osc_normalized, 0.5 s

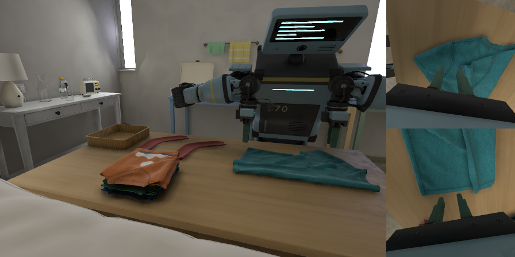R 422 -177 81, 10 -1 -99, 99 -3 10, 30. L 377 133 82, 4 1 -100, 100 -2 4, 30. Base. Camera 1270 -126 354, -92 -29 -27, -30 95 0

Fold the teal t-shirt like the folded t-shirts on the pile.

[0.000, 0.000, 0.000, 0.000, 0.000, 0.000, 0.45, 0.000, 0.000, 0.000, 0.000, 0.000, 0.000, 0.45, -0.490, -0.006, -0.003]
